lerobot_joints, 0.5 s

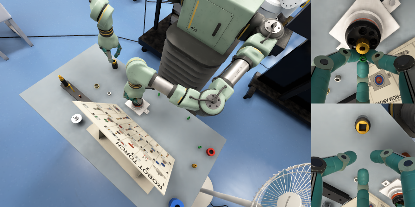R joints 83 65 -84 124 -129 111 100, 394 -319 130, 0 0 -100, -21 98 0, 24, tips 0 -20 146, 18 10 147, -18 10 146. L joints 75 2 -81 84 -144 112 119, 484 -87 79, 4 -7 -100, 25 97 -6, 7, tips 0 13 146, 11 -7 146, -7 -5 144. Torso joints 321. Base. Camera 723 143 744, -40 -17 -90, -62 78 12
{"right_j1.pos": 82.6, "right_j2.pos": 65.5, "right_j3.pos": -84.3, "right_j4.pos": 123.8, "right_j5.pos": -129.2, "right_j6.pos": 110.9, "right_j7.pos": 100.1, "right_grip.pos": 17, "right_thumb_x.pos": 0.0, "right_thumb_y.pos": -19.9, "right_thumb_z.pos": 146.3, "right_index_x.pos": 18.2, "right_index_y.pos": 10.1, "right_index_z.pos": 146.8, "right_middle_x.pos": -17.5, "right_middle_y.pos": 9.9, "right_middle_z.pos": 146.4, "left_j1.pos": 74.9, "left_j2.pos": 1.9, "left_j3.pos": -81.3, "left_j4.pos": 83.9, "left_j5.pos": -144.3, "left_j6.pos": 112.4, "left_j7.pos": 118.6, "left_grip.pos": 5, "left_thumb_x.pos": 0.0, "left_thumb_y.pos": 12.7, "left_thumb_z.pos": 146.3, "left_index_x.pos": 11.3, "left_index_y.pos": -6.8, "left_index_z.pos": 146.3, "left_middle_x.pos": -7.2, "left_middle_y.pos": -4.9, "left_middle_z.pos": 144.2, "t1.pos": 321.2, "forward.pos": 0.0, "left.pos": 0.0, "turn_left.pos": 0.0}

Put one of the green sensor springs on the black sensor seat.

{"right_j1.pos": 80.6, "right_j2.pos": 55.4, "right_j3.pos": -84.9, "right_j4.pos": 129.0, "right_j5.pos": -132.1, "right_j6.pos": 111.5, "right_j7.pos": 105.5, "right_grip.pos": 17, "right_thumb_x.pos": 0.0, "right_thumb_y.pos": -20.1, "right_thumb_z.pos": 146.4, "right_index_x.pos": 18.1, "right_index_y.pos": 9.4, "right_index_z.pos": 146.4, "right_middle_x.pos": -17.6, "right_middle_y.pos": 9.5, "right_middle_z.pos": 146.4, "left_j1.pos": 75.0, "left_j2.pos": 2.0, "left_j3.pos": -81.2, "left_j4.pos": 84.1, "left_j5.pos": -144.2, "left_j6.pos": 112.5, "left_j7.pos": 118.6, "left_grip.pos": 7, "left_thumb_x.pos": 0.0, "left_thumb_y.pos": 14.8, "left_thumb_z.pos": 146.3, "left_index_x.pos": 13.6, "left_index_y.pos": -8.0, "left_index_z.pos": 146.5, "left_middle_x.pos": -9.1, "left_middle_y.pos": -5.9, "left_middle_z.pos": 144.2, "t1.pos": 321.2, "forward.pos": 0.0, "left.pos": -0.1, "turn_left.pos": 0.0}
